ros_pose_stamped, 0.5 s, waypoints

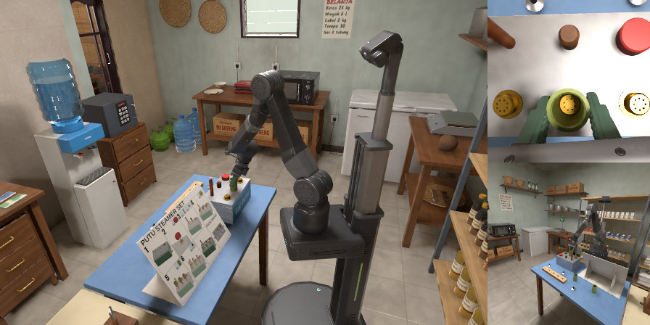R 375 -348 166, 36 -14 -92, -35 -94 0, 39. Base. Camera 368 1012 998, -3 -88 -47, -100 6 -4
pose: {position: {x: 0.3752, y: -0.3481, z: 0.1662}, orientation: {x: 0.965, y: -0.173, z: 0.196, w: 0.036}}
gripper: {position: 0.0388}
base: {forward: 0.0000, left: 0.0000, turn_left: 0.000}

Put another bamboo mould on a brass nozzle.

pose: {position: {x: 0.3751, y: -0.3481, z: 0.1649}, orientation: {x: 0.965, y: -0.170, z: 0.198, w: 0.034}}
gripper: {position: 0.0548}
base: {forward: 0.0001, left: 0.0003, turn_left: -0.001}
